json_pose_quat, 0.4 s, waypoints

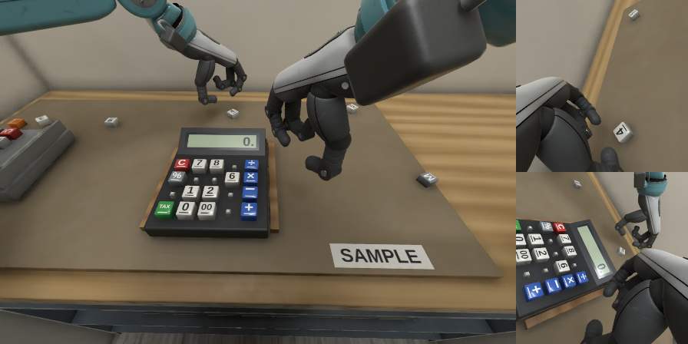R 443 3 965, -3 -3 -100, 75 66 -4, 21, tips 16 22 107, 17 72 108, 7 44 74. L 656 171 913, -1 0 -100, -80 60 1, 20, tips 16 -22 106, 17 -72 108, 6 -43 74. Base. Head 11 47. Camera 257 15 1132, 67 13 -73, 19 -98 0
{"right": {"position": [0.443, 0.003, 0.965], "rotation": [0.009, -0.411, -0.911, 0.019], "gripper": 0.021, "thumb": [0.016, 0.022, 0.107], "index": [0.017, 0.072, 0.108], "middle": [0.007, 0.044, 0.074]}, "left": {"position": [0.656, 0.171, 0.913], "rotation": [0.002, 0.446, -0.895, -0.003], "gripper": 0.020, "thumb": [0.016, -0.022, 0.106], "index": [0.017, -0.072, 0.108], "middle": [0.006, -0.043, 0.074]}, "base": [0.000, 0.000, 0.000], "head": [0.194, 0.818]}

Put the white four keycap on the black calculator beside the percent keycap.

{"right": {"position": [0.463, -0.106, 0.965], "rotation": [0.002, -0.240, -0.971, 0.014]}, "left": {"position": [0.663, 0.156, 0.894], "rotation": [-0.002, 0.473, -0.881, -0.002], "middle": [0.007, -0.043, 0.073]}, "head": [0.186, 0.812]}
